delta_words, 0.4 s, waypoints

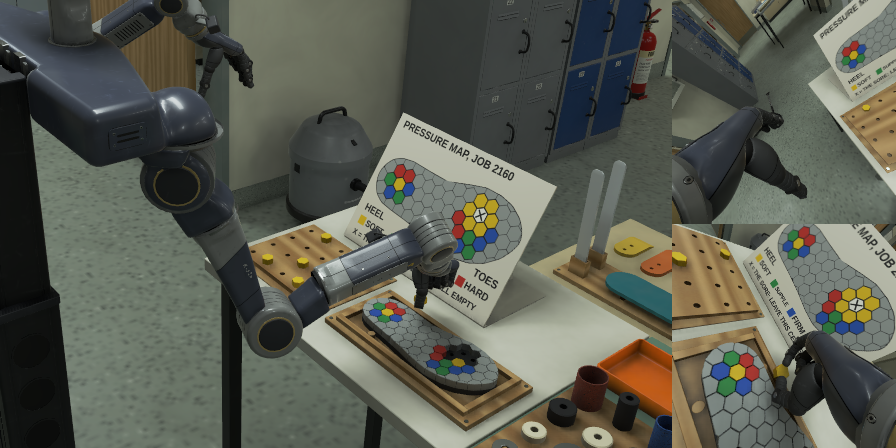R 217 934 1375, 0 100 2, 27 -2 96, 8, tips 18 30 107, 19 62 109, 7 45 63, -10 42 56, -22 42 51. L -192 676 1750, 0 100 0, -76 0 -64, 96, tips 15 12 123, 21 -106 124, 4 -106 125, -13 -107 122, -28 -104 102. Base. Camera 1846, 3 49 87, 100 -6 0

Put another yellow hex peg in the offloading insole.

R right 57 down 3 near 103 cw 4 close 8t500512494i501486492m500500500r500500500l500500500 L right 0 tipaway 0 B500500500
